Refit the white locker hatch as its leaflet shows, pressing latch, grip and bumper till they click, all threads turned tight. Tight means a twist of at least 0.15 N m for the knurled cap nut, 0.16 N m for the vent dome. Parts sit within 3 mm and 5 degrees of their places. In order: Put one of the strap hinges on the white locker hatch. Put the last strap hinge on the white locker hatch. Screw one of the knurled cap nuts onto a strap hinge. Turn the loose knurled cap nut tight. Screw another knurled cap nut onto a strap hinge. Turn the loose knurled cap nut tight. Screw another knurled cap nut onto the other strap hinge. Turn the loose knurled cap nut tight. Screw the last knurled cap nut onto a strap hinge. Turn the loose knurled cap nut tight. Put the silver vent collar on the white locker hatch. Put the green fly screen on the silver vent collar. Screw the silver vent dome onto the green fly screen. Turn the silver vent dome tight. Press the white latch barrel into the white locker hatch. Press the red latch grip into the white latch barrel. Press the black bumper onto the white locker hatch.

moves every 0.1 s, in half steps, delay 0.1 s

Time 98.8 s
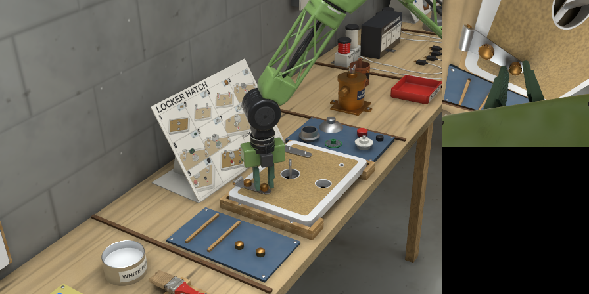C529 R515734605500600500593500536028e589583617

R500500500500456500500
hold
R500500500500498500500
R500500500500508500500
R500500500500538500495
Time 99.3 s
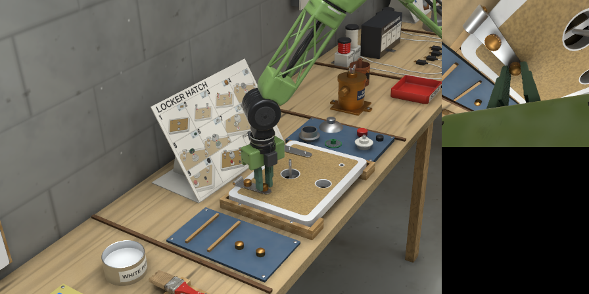C529 R515734605500600500586500552021e589583617

R500500500500568500500
R500500500500580500500
R500500500500582500500
R500500500500584500500
R500500500500584500500
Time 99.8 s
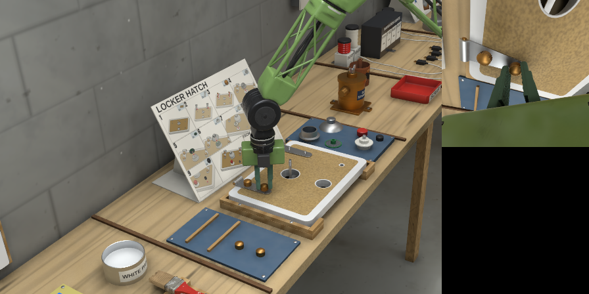C529 R515734605500600500599500483021e589583617

R500500500500582500500
R500500500500582500500
R500500500500582500500
R500500500500584500500
R500500500500584500500
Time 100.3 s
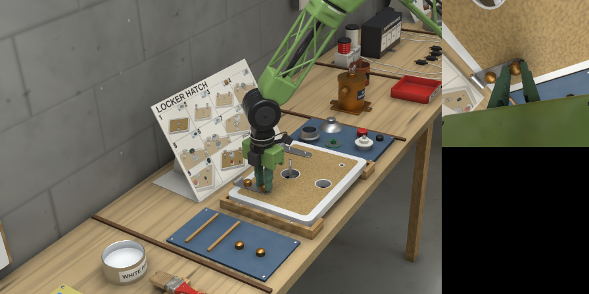C529 R515734605500600500559500419021e589583617

R500500500500582500500
R500500500500582500500
R500500500500582500500
R500500500500582500500
R500500500500584500500
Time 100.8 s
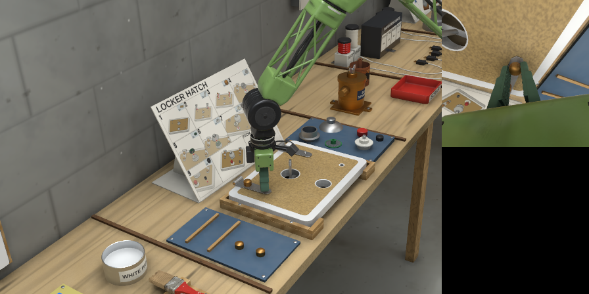C529 R515734605500600500486500401021e589583617

R500500500500584500500
R500500500500582500500
R500500500500582500500
R500500500500584500500
R500500500500584500500
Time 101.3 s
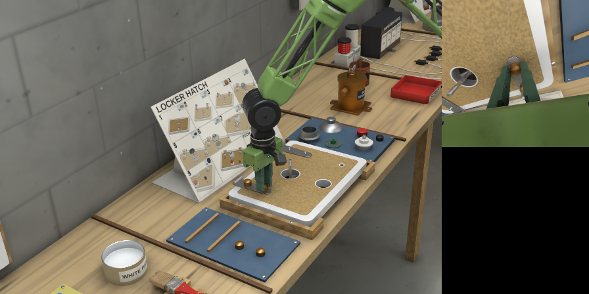C529 R515734605500600500420500440021e589583617

R500500500500582500500
R500500500500582500500
R500500500500582500500
R500500500500582500500
R500500500500584500500
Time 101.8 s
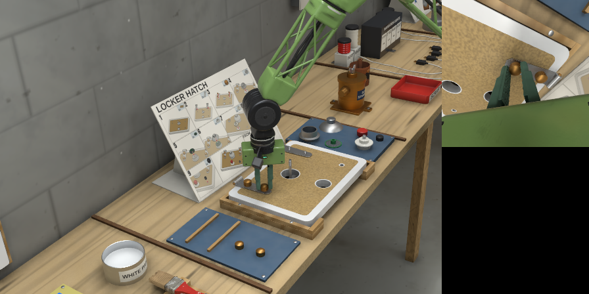C529 R515734605500600500401500512021e589583617

R500500500500584500500
R500500500500582500500
R500500500500582500500
R500500500500582500500
R500500500500584500500
